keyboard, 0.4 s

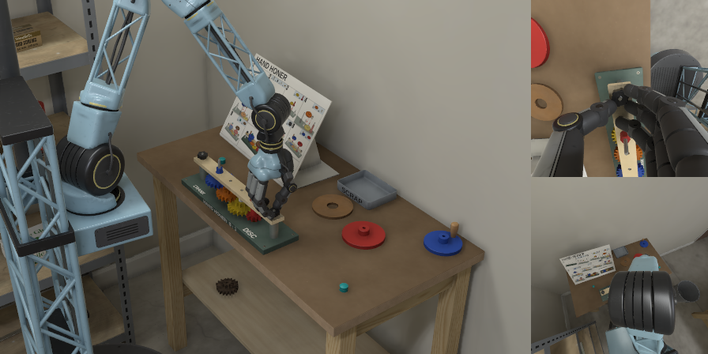R 11 1209 1798, 0 100 0, -91 0 -42, 12, tips 0 -17 174, 30 15 178, 0 18 179, -30 4 173. Base. Camera 1321, 0 53 85, 100 0 0

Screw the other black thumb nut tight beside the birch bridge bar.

> f1 e1 x12 thumb 0 -15 7 index 0 9 4 middle 0 11 5
